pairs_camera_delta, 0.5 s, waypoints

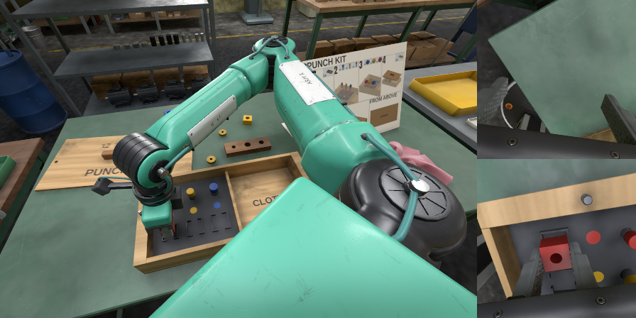R -164 153 473, -6 73 68, -23 -67 70, 30. L -469 140 338, 0 66 75, 39 -69 61, 110. Base. Head -44 49. Camera 1326, 0 -66 -75

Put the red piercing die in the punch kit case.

R: position x=-1 y=+9 z=+5 grip=-10 | L: position x=+0 y=+0 z=+0 rotation rx=+0.0 ry=+0.0 rz=+0.0 | base forward=+0 left=+0 turn_left=+0.0 | head pan=+0.1 tilt=-0.1
